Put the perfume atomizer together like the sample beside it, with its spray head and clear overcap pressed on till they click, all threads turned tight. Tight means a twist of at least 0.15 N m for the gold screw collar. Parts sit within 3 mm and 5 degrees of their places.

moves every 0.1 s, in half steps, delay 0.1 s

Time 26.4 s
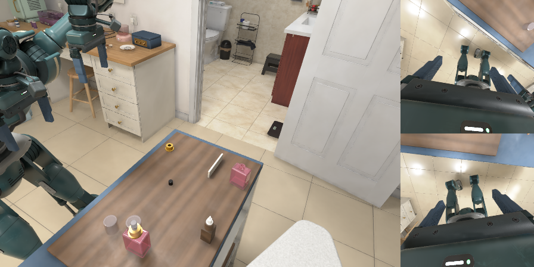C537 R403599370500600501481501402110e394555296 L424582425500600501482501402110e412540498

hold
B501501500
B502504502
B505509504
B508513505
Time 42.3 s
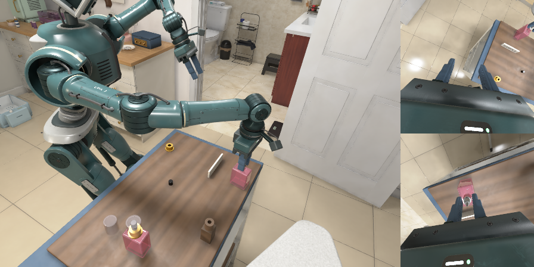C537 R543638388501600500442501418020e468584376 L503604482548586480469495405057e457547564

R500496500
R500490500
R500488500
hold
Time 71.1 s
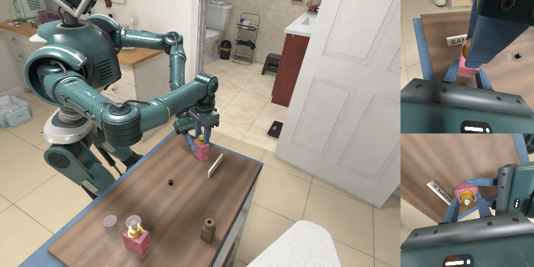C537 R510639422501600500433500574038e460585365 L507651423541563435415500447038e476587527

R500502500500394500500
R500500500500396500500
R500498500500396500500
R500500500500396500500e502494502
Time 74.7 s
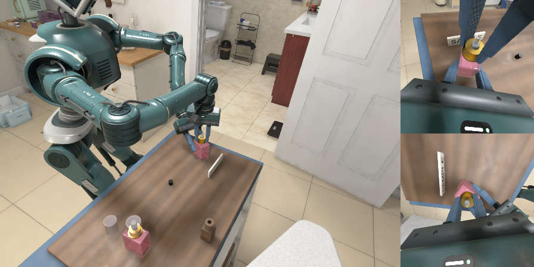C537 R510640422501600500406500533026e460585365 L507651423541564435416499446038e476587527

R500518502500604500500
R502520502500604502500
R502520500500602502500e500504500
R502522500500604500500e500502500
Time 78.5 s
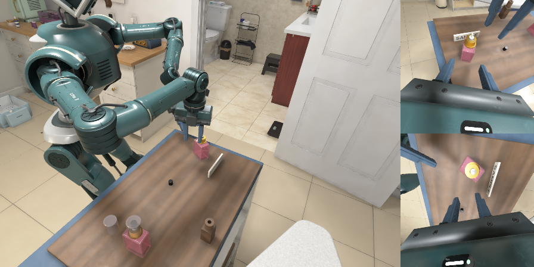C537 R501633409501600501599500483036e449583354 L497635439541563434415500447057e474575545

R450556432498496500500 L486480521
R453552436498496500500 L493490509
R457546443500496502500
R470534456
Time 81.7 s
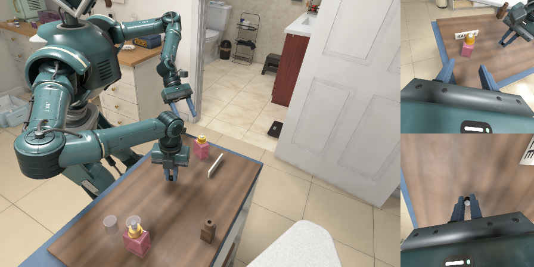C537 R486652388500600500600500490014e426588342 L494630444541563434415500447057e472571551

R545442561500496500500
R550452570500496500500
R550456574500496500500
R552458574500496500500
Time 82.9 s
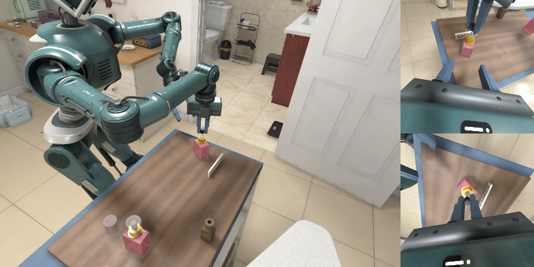C537 R510631422500600501600500498014e461583365 L494631444541563434415500447057e472571551

hold
R502504502
R502508506
R500508504
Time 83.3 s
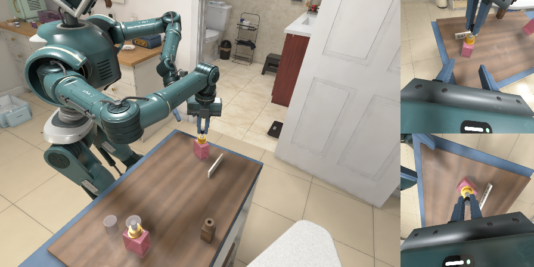C537 R510632423500600501600500498014e461583366 L494630444541563434415500447057e472571551

R500506502
R500506500
R500508500
R500510500
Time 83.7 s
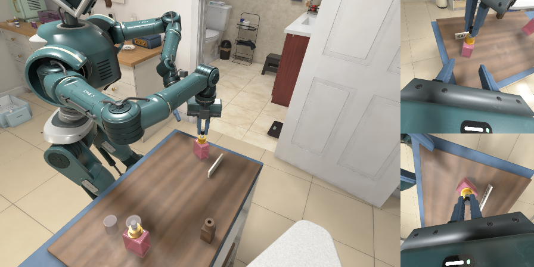C537 R510632423500600501600500498014e461584366 L494630444541563434415500447057e472571551

R500514500
hold
hold
R500522500
R500532500
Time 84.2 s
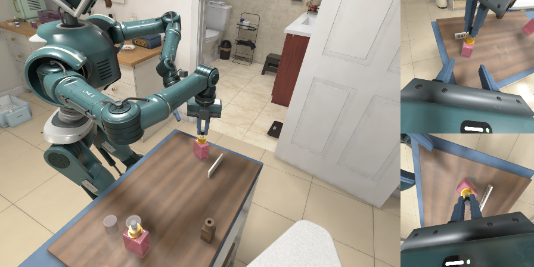C537 R510633423501600501600499498014e461584366 L494630444541563434415500447057e472571551

R500538500
R500542500
R500540500
hold
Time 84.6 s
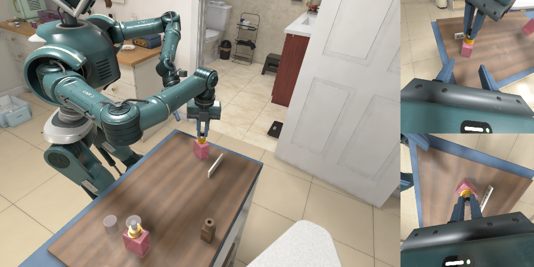C537 R510635423502600501600498498014e461585366 L493630444541563434415501447057e472571551

hold
hold
R500522498
R500510498
R500498498e502490502
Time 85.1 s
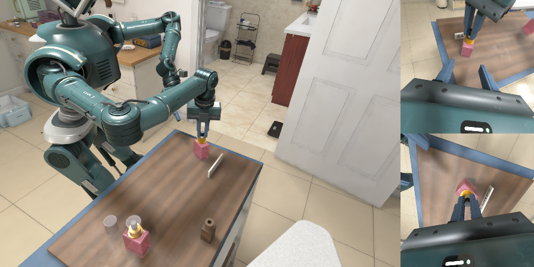C537 R510636423501600501600499498014e461585366 L494630444541563434415500447057e472571551

R500490498
R500488500
hold
hold
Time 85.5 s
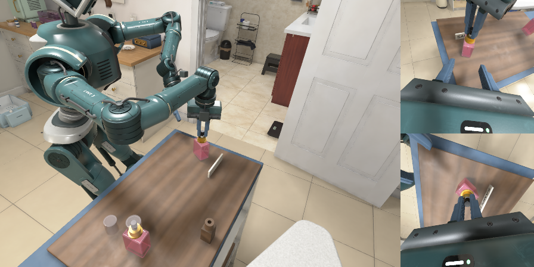C537 R510634423500600501600500498014e461584366 L494630444541563434415500447057e472571551

hold
R500504500
R500510500500498500516
hold
hold
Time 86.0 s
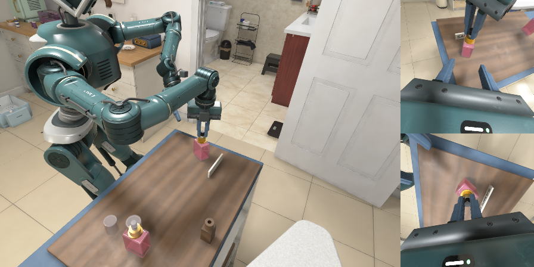C537 R510635423500600501600500499018e461584366 L494630444541563434415500447057e472571551

hold
hold
hold
R500484500
R496466496500500500530
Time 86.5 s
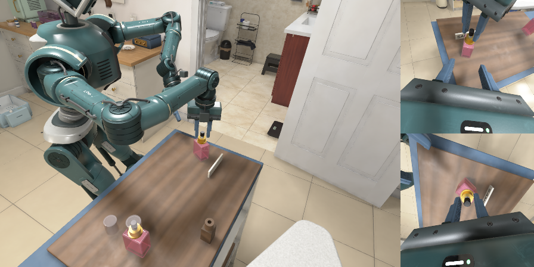C537 R510635423500600501600500499030e461584366 L494630444541563434415500447057e472571551

R480462476500498498500
R464468451500496498500
R450488432500496500500
R442508422500496502500
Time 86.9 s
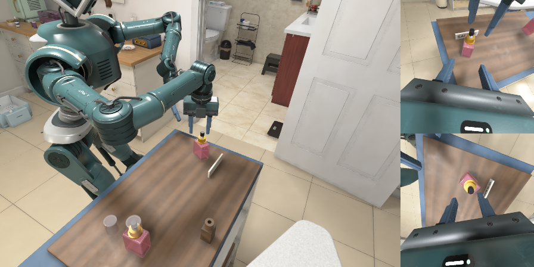C537 R506628417501600501600499501051e456582361 L494630444541563434415500447057e472571551

R437520421498496502500
R439520421498494500500
R439518419
R437518419500496500500
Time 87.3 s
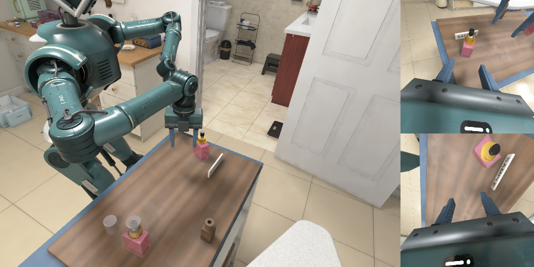C537 R493631400501600500600499504060e439583347 L494630444541563434415500447057e472571551

R437518421500496502500
R439516421500496502500
R439518421500496500500
R439518421500496500500
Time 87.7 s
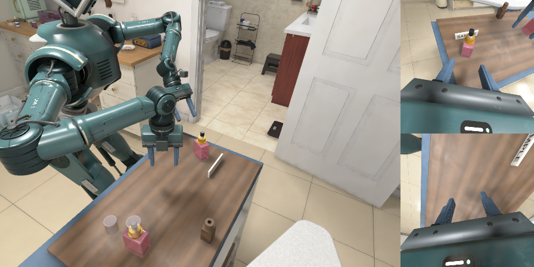C537 R479635382500600501600500507060e416583339 L494630444541563434415500447057e472571551

R439518421498496502500
R439518419498496502500e406496502
R439518419500496500500e408498507
R442516422500496500500e415498513
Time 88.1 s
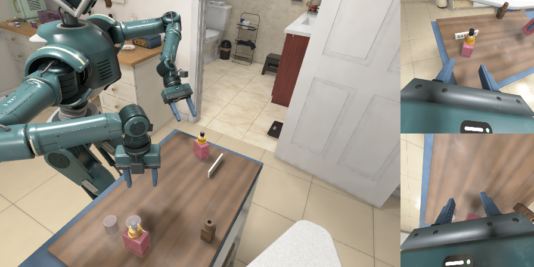C537 R465639364500600500599500510060e394582338 L494631444541563434415500447057e472571551

R444516426500496500500
R448516432
R460510449500498500500
R475506466
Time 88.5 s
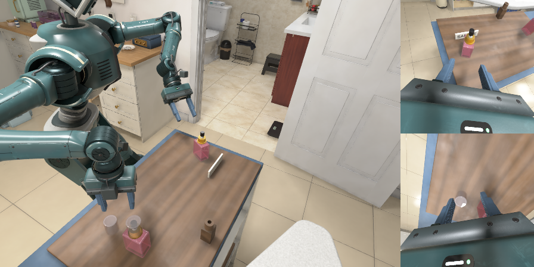C537 R453643348501600501599499513060e378581342 L494631444541563434415500447057e472571551

R489504485
hold
R500500500
hold
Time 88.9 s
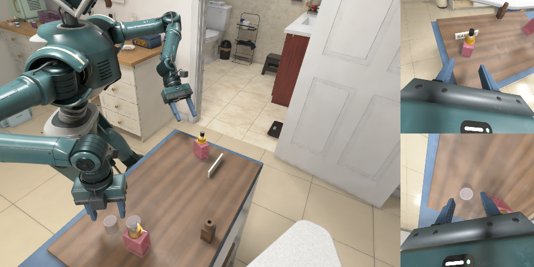C537 R449644343501600501599499514060e374580343 L494630444541563434415500447057e472571551

R500502500
R498518502
R498536504
R498546504
R500548502e510508495
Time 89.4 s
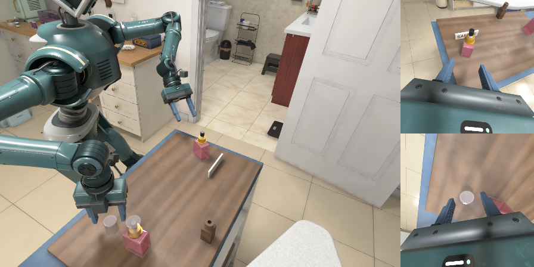C537 R449649344501600501599499514060e374580343 L494630444541563434415500447057e472571551

R500536500
R502522500
R500510500
R500502500
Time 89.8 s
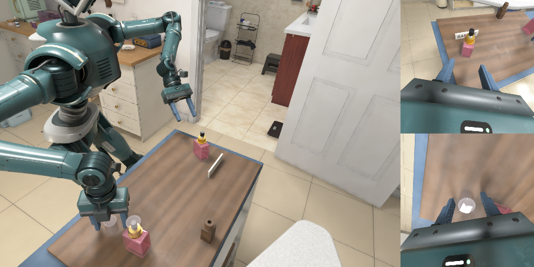C537 R449656344501600501599499514060e376581342 L494631444541563434415500447057e472571551

hold
hold
R500500500500500500460
R500500500500500500460
R500500500500500500460
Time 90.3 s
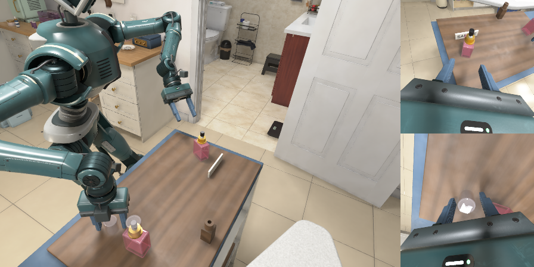C537 R449656344501600500599499514051e376581342 L494630444541563434415500447057e472571551

R500500500500500500460
R500500500500500500463
hold
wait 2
R502482504
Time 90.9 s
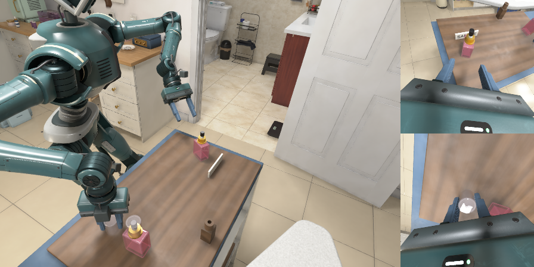C537 R449656344501600500599499514034e376581342 L494630444541563434415500447057e472571551

R507466511
R525462534
R547466558
R558470574
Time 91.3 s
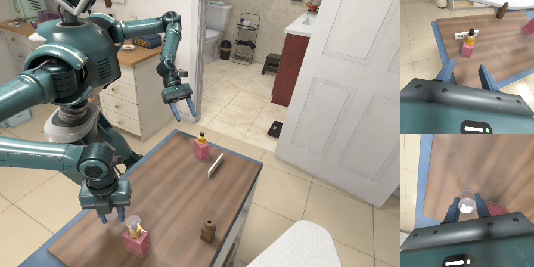C537 R452650347501600501599499513034e377581342 L494630444541563434415500447057e472571551

R560470577500502502500
R561470579
R563470579
R563468579500502498500
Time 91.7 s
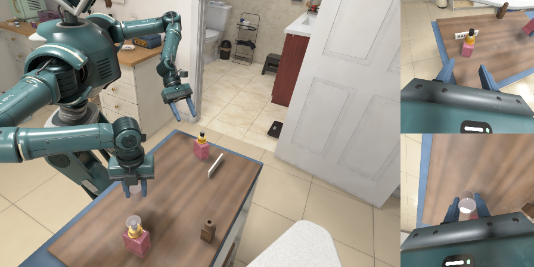C537 R465643364500600500599500513034e394581338 L494630444541563434415500447057e472571551

R560468577
R561470579
R561470579
R560470577502502500500e599488528 Le500500498
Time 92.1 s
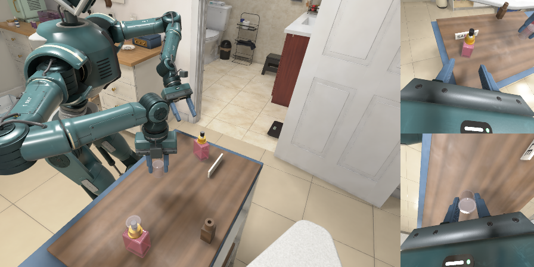C537 R479636382500600500599500512034e416582339 L494630444541563434415500447057e472571551

R562468577
R563468579
R561470579
R561470579500502500500
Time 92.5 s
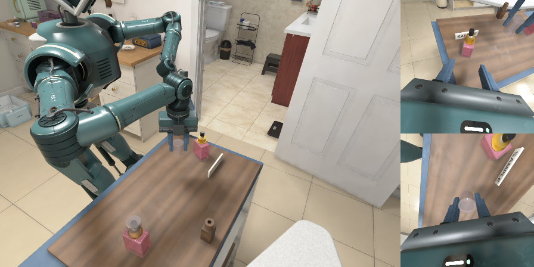C537 R492629399500600500599500511034e438580347 L494631444541563434415500447057e472571551

R560470577
R558474576
R552484568
R533504541
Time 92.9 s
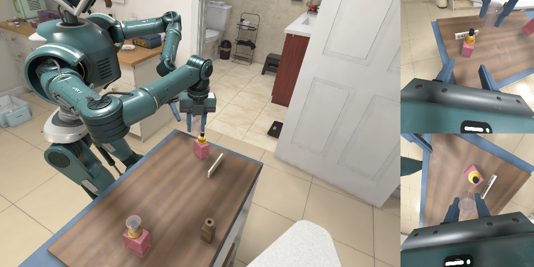C537 R507622418500600500600500510034e459577364 L494630444541563434415500447057e472571551

R515520517502502498500
R504518504
R500508500500500500500
hold
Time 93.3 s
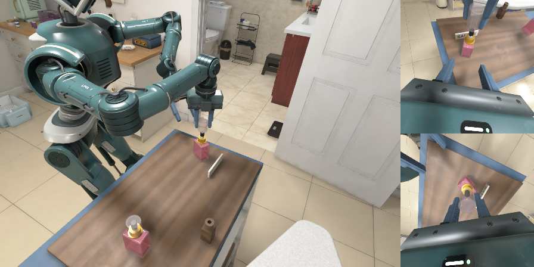C537 R510625422501600501600499509034e461578366 L494631444541563434415500447057e472571551

hold
R498510502494500498500
R498518502488500497500
R500522504486500497500
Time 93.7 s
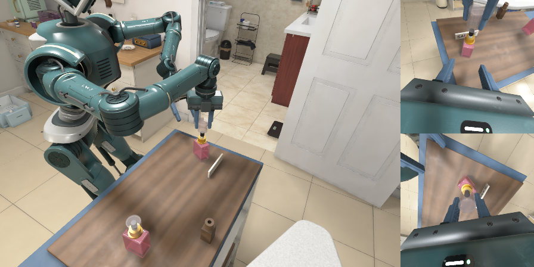C537 R510626422501600499600499509034e461578366 L494630444541563434415500447057e472571551

R500522504486500497500
R498522502486500497500
R498520502486500497500
R500516502e507498509
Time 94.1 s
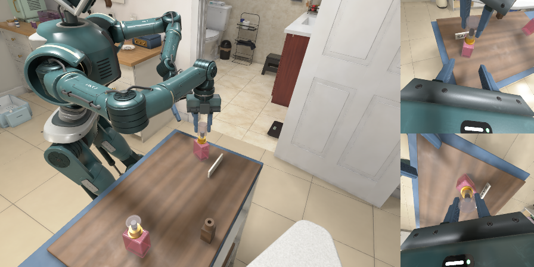C537 R510631423503599487600498509034e464579369 L494631444541563434415500447057e472571551

R500510500e502494504
R500504496e500498500
R502502494
R502502496506500502500
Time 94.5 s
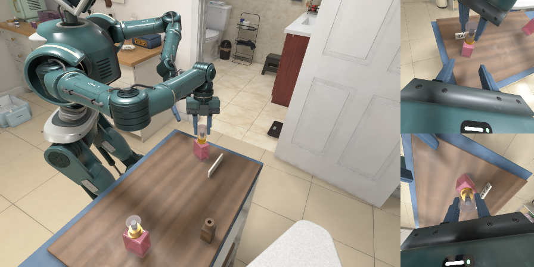C537 R510633423503599484600498509034e464578370 L494630444541563434415500447057e472571551

R500502498510500501500
R500504500514500503500
R500504500516500503500
R500506500516500503500
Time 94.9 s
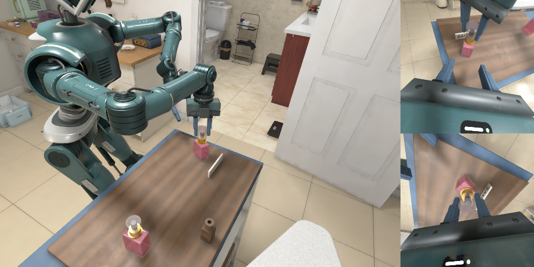C537 R510634423502600491600499509034e463579368 L494630444541563434415500447057e472571551

R500508500514500503500
hold
hold
hold
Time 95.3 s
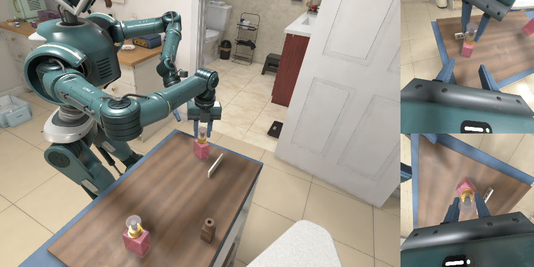C537 R510635422500600500600500509034e461581365 L494630444541563434415500447057e472571551

R500510500
R500520500
R500526500
R500534500
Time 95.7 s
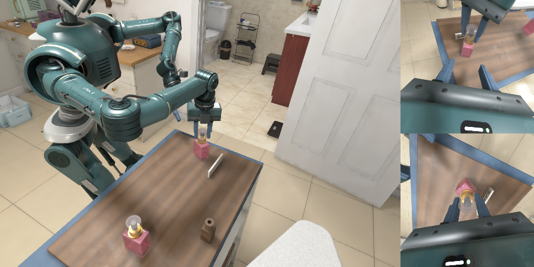C537 R510637422501600500600499509034e461582365 L494630444541563434415500447057e472571551

R500544500
R500550500
R500552500
hold
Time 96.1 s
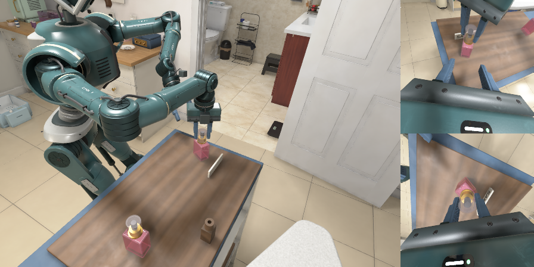C537 R510637422501600500600499509034e461582365 L493630444541563434415501447057e472571550

hold
R500542500
R500532500
R500520500
R500508500
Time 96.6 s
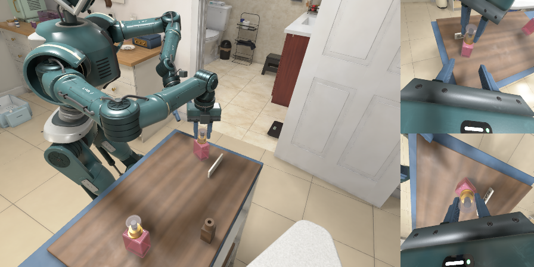C537 R510637422501600500600499509034e461582365 L494630444541563434415501447057e472571551

R500498502
R500490502
hold
R500492500
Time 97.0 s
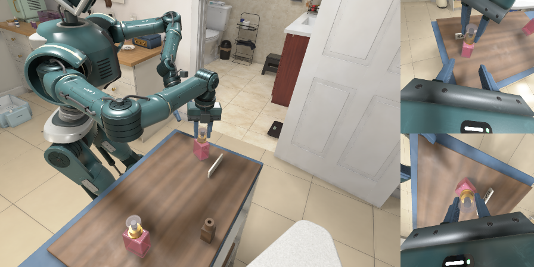C537 R510636423500600500600500509034e461582365 L494630444541563434415500447057e472571551

hold
hold
R500506500
R500510500500500500516
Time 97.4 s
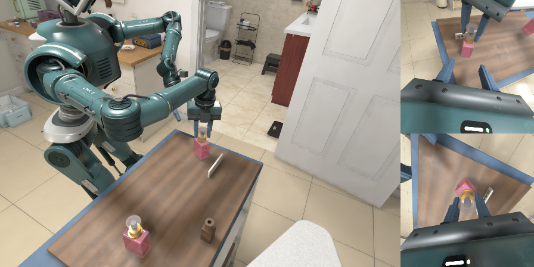C537 R510636423501600500600499509034e461582365 L494630444541563434415500447057e472571551

R498508500
hold
hold
hold
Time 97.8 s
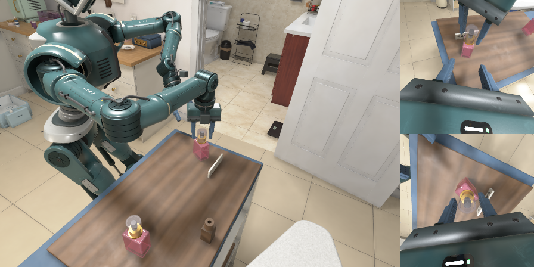C537 R510637423500600500600500509050e461582365 L494630444541563434415500447057e472571551

hold
R500486498500500500525 L495484508
R500468498 L489468519
R498446500 L488464521
R494430500500500500540 L489470517
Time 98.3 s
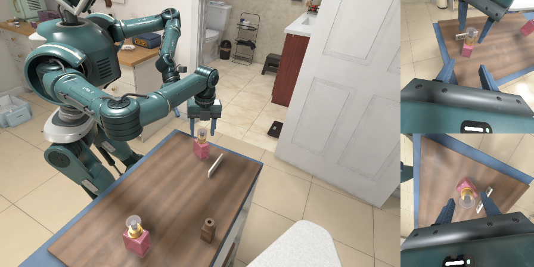C537 R510632422500600500600500509064e460581365 L492626447541563434415500447057e471568553

R472428498500500500540 L493484509
R447436494500500500532
R437450493e472474474 L500500500
R437462495
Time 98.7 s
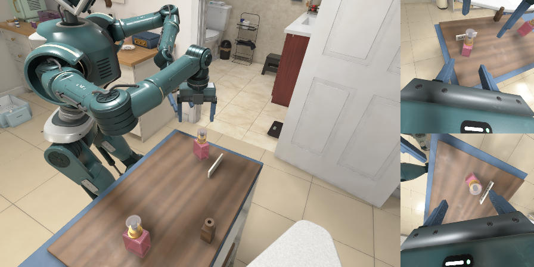C537 R502617422501600501600499509100e458575363 L491623448541563434415501447057e469565555

R452476498
R468486499
R484494499
hold
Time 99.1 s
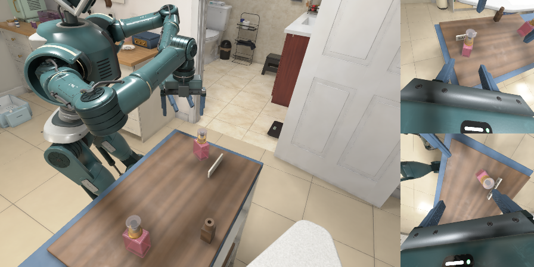C537 R492612421501600501600499509110e453572358 L491623448541563434415501447057e469565556

hold
hold
hold
hold
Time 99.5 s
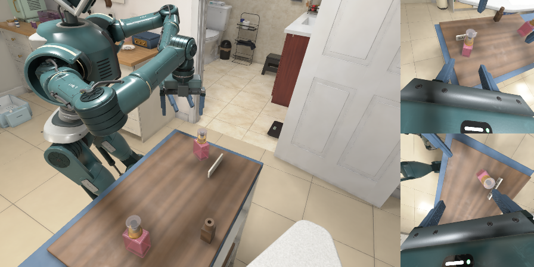C537 R492612421500600501600500509110e453572358 L491623448541563434415501447057e469565556

hold
hold
hold
hold
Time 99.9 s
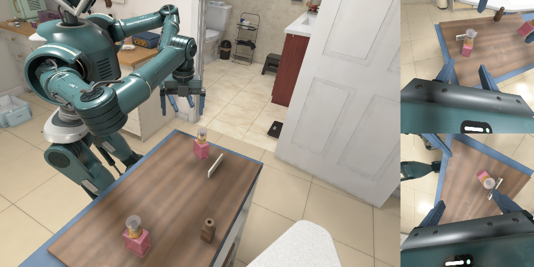C537 R493612421500600501600500509110e453572358 L491623448541563434415501447057e469565556

done
